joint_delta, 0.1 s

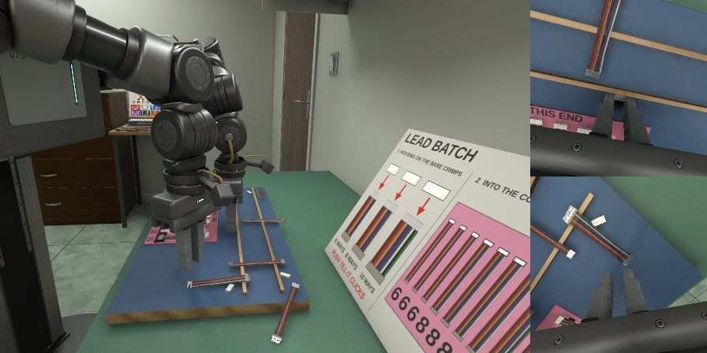R joints 100 24 -113 93 -70 8 -2, 553 -205 61, 0 0 -100, -33 -94 0, 15. L joints 96 -8 -117 67 -66 16 4, 566 -12 32, 0 0 -100, 30 -95 1, 14. Torso joints 643. Camera 750 -638 339, -16 95 -28, 98 18 2

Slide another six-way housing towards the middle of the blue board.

R493478509453491510768500 L500499500499499502499515 T499
